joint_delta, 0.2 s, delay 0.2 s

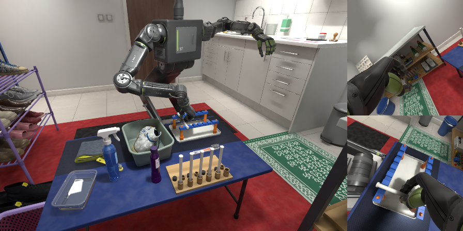R joints 22 49 -59 112 62 -67 -10, 267 -156 100, -38 -17 -91, 36 88 -32, 7, tips 15 33 125, 24 55 126, 6 55 126, -10 43 57, -22 41 52. L joints 73 113 -75 121 119 -29 -28, 394 411 446, 36 -14 -92, -85 35 -39, 30, tips 15 -24 124, 21 -69 126, 4 -70 125, -13 -71 121, -27 -72 110. Torso joints 255. Base. Camera 980 -777 631, -70 54 -47, 61 79 0

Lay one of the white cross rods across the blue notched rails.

R497497498491497506494493t502508498i499494498m500498499r500499500l500500500 L500500500500500500500501t500500500i500500500m500500500l500500500 B500500500
